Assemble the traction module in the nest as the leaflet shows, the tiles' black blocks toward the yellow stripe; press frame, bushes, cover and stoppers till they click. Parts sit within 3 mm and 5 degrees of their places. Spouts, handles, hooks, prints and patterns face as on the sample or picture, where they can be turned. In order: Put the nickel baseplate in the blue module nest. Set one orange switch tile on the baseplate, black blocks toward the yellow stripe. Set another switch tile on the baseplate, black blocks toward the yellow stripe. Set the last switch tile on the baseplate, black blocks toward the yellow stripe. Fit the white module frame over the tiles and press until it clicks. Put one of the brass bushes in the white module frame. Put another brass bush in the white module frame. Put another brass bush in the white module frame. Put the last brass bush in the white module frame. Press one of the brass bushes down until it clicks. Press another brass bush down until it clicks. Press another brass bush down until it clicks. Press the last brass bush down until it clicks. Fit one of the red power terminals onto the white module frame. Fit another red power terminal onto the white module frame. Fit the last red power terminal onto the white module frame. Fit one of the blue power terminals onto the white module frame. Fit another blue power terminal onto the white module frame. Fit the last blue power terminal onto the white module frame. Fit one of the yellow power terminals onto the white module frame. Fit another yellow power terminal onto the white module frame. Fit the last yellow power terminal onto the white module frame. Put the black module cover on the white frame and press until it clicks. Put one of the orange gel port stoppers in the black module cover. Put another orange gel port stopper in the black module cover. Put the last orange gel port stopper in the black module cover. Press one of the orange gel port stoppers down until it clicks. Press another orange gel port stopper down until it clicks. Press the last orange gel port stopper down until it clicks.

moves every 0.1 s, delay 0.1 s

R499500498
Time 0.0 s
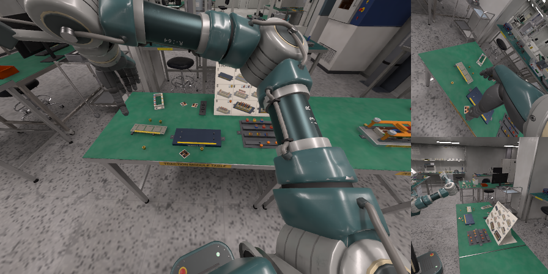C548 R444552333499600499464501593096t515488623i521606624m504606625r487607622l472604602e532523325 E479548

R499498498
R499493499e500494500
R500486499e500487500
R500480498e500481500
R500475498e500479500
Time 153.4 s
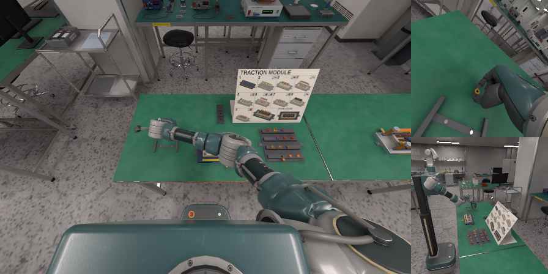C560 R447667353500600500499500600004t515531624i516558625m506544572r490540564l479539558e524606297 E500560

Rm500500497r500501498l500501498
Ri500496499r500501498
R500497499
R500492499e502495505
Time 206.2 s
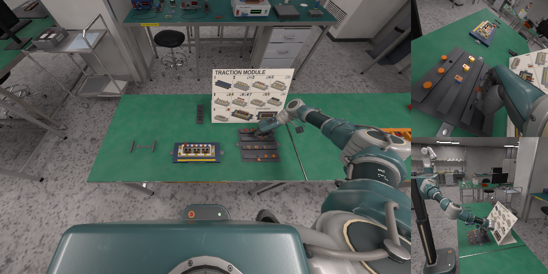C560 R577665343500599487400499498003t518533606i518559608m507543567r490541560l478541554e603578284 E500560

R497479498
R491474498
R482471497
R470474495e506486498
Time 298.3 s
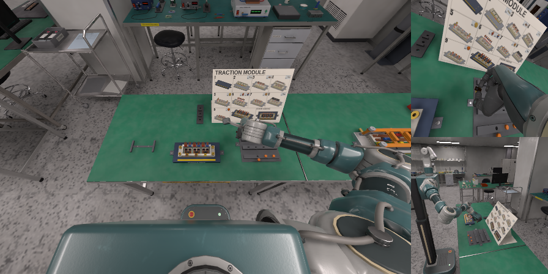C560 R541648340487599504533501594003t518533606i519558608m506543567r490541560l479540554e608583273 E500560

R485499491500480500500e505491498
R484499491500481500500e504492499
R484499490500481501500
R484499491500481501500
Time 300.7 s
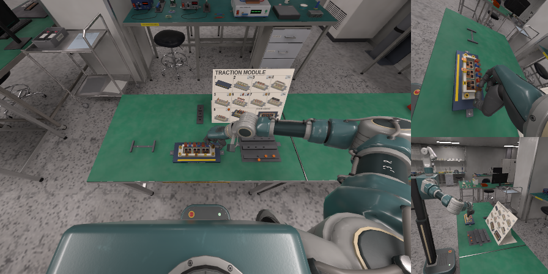C560 R508648322495599488410501543003t518533606i519558608m506543567r490541560l479540554e603570288 E500560

R490501494500489500500
R491501494500489500500
R490501494500489500500
R490502494500489499500
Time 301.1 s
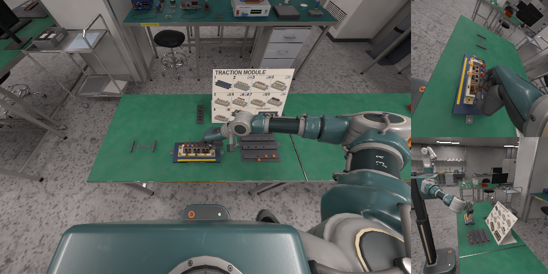C560 R505648320496599487404500528003t518533606i519558608m506543567r490541560l479540554e600570292 E500560

R491502495500490499500
R491502495500490500500
R491502495500491500500
R491503494500491500500
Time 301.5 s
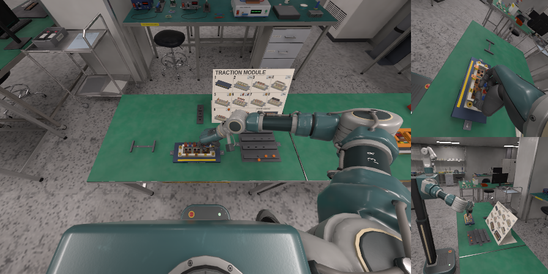C560 R502649318499599486401501514003t518533606i519558608m506543567r490541560l479540554e596571295 E500560

R492505495500491500500
R493508495500492500500
R495513497500495500500
R497516498e495506502
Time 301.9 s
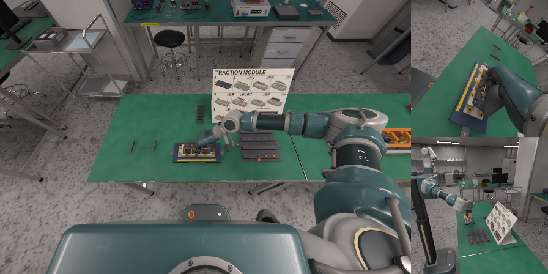C560 R499651316501599486400501501003t518533606i519558608m506543567r490541560l479540554e592574297 E500560

R499511498500499500500
hold
R499500499
hold
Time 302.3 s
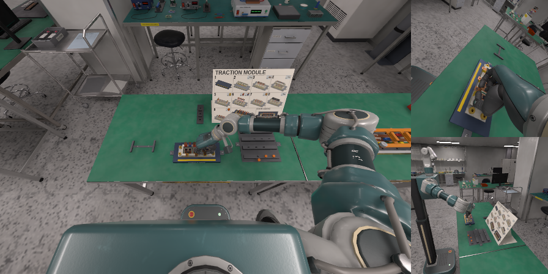C560 R498656316501599486400501499003t518533606i519558608m506543567r490541560l479540554e591575298 E500560

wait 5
R500500499499501499500
R501501500498502498500
R501502500498502498500
R500504500498501498500t501503498i500497499m500501500r500501499l500500499
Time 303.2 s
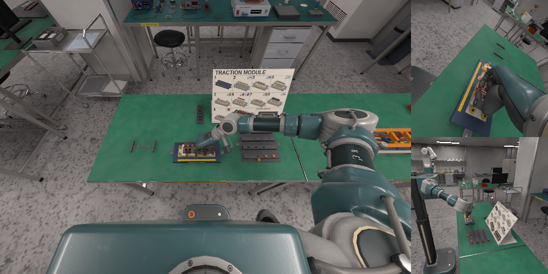C560 R499656316502599484400502501003t518533606i519558608m506543567r490541560l479540554e590575298 E500560

R500506500
R499507499
R499508499
R499508499
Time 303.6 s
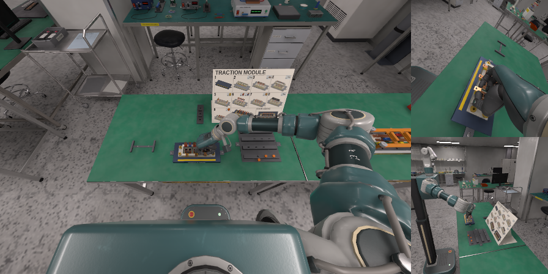C560 R499658316503598483400503501003t519533606i518559608m506544566r490542559l478540553e589577299 E500560

R500507500
hold
hold
hold
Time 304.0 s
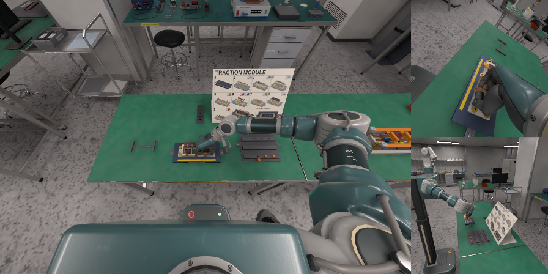C560 R499660316503598483400503501003t519534606i518559609m506544566r490542559l478540553e589578298 E500560

hold
hold
hold
hold
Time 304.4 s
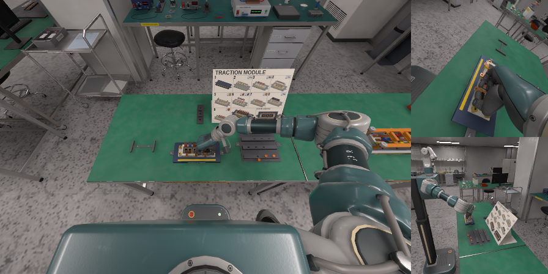C560 R499660316503598483400503501003t519534606i518559609m506544566r490542559l478540553e589578299 E500560

Rt499502499
hold
R499499499
R499496499
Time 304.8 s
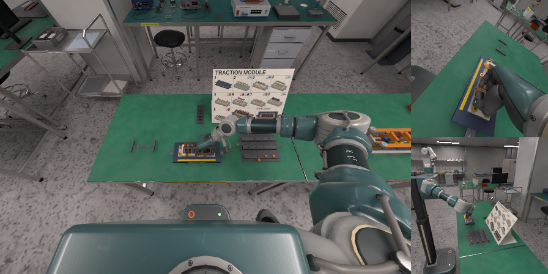C560 R499660316503598483400503501003t519534606i518559609m506544566r490542559l478540553e589578299 E500560

R499492499
R499492495
R499494491
R499498487
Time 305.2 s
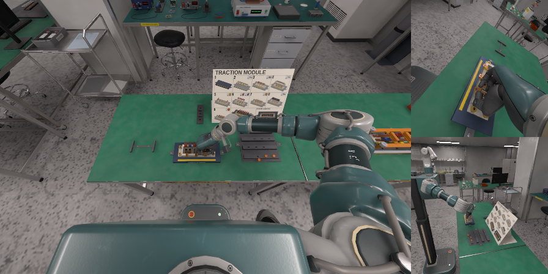C560 R499658315503598483400503501003t518534606i518559609m506544566r490542559l478540553e590576298 E500560

R499500487
R499503490
R499506495
R499507499
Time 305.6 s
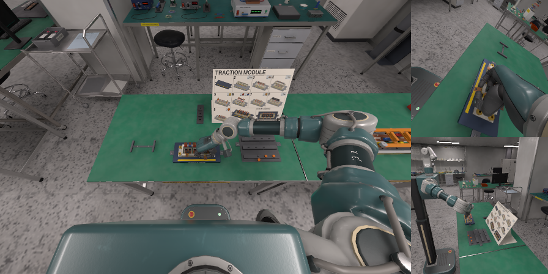C560 R499658311503598483400504501003t518534606i518559609m506544566r490542559l478540553e591577297 E500560

R499506501
R499503503
R499500505
R499498506
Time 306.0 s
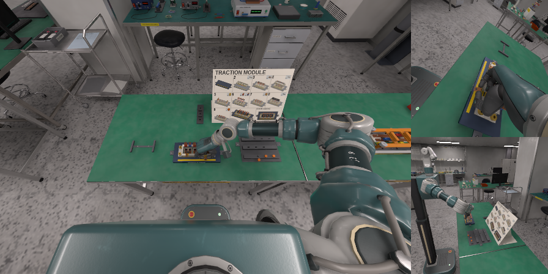C560 R499660312503598483400504501003t518534606i518559609m506544566r490542559l478540553e590578297 E500560

R499498506
R499499504
R499499501
R499495499i501496498e501495501
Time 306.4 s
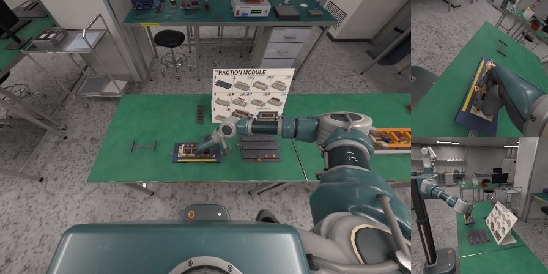C560 R499660315503598483400503501003t518534606i518559609m506544566r490542559l478540553e590578298 E500560

R499491499e502492502
R499490502
R499493504
R499496504
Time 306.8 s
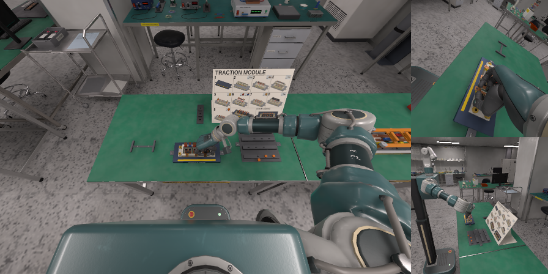C560 R499657315503599483400503501003t518534606i518559609m506544567r490542559l478540553e590575299 E500560

hold
hold
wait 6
R500500499500501501500
R500500499500501502500
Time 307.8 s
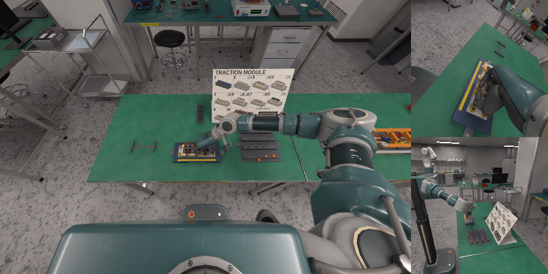C560 R499656316503598483400503501003t518533606i518559609m506544567r490542559l478540553e590575299 E500560

R499500499501501502500
R499500499501501502500
R499500499500501503500
R499500500500501503500
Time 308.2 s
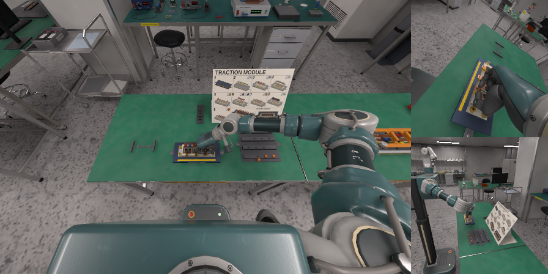C560 R499656316500599484400501503003t518533606i518559609m506544567r490542559l478540553e591576298 E500560

R499501500501501503500
R499501499
R499501499
hold
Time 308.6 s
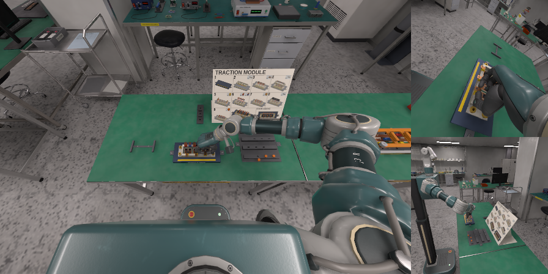C560 R499657316496599484400497504003t518533606i518559609m506544567r490542559l478540553e592577296 E500560

R499500499
hold
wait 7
R499503499
R499506499
